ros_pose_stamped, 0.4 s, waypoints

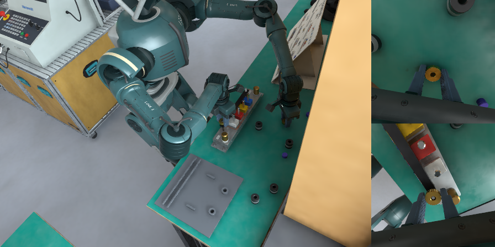R 318 -59 93, 0 0 -100, 93 -36 0, 29. L 528 90 15, 0 0 -100, -63 78 0, 29. Base. Camera 670 -676 961, -43 48 -76, 86 49 -17
right_pose: {position: {x: 0.3179, y: -0.0589, z: 0.0933}, orientation: {x: 0.826, y: 0.564, z: 0.001, w: 0.001}}
right_gripper: {position: 0.0289}
left_pose: {position: {x: 0.5284, y: 0.0899, z: 0.0146}, orientation: {x: -0.332, y: 0.943, z: 0.001, w: 0.000}}
left_gripper: {position: 0.0286}
base: {forward: 0.0000, left: 0.0000, turn_left: 0.000}

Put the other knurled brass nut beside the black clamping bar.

right_pose: {position: {x: 0.3180, y: -0.0590, z: 0.0904}, orientation: {x: 0.962, y: 0.272, z: 0.000, w: 0.001}}
right_gripper: {position: 0.0191}
left_pose: {position: {x: 0.5285, y: 0.0898, z: 0.0146}, orientation: {x: -0.332, y: 0.943, z: 0.001, w: 0.001}}
left_gripper: {position: 0.0187}
base: {forward: 0.0000, left: 0.0001, turn_left: 0.000}
